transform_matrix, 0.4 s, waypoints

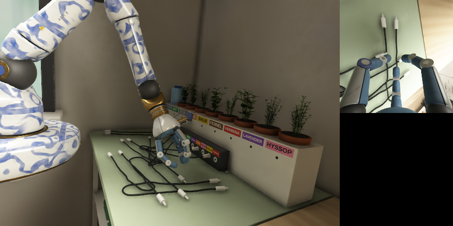R 503 -194 79, 27 -54 -80, -69 -69 23, 28, tips 0 -22 147, 19 11 146, -20 11 146. Base. Camera 214 -677 321, 44 88 -17, 90 -43 8
matrix: 0.672 -0.689 0.269 0.503 -0.491 -0.688 -0.535 -0.194 0.554 0.228 -0.801 0.079; gripper: 0.028; thumb: 0.000 -0.022 0.147; index: 0.019 0.011 0.146; middle: -0.020 0.011 0.146
base: 0.000 0.000 0.000

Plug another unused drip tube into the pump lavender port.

matrix: 0.602 -0.788 0.130 0.475 -0.673 -0.589 -0.448 -0.216 0.429 0.182 -0.885 0.043; thumb: 0.000 -0.023 0.146; middle: -0.019 0.011 0.146
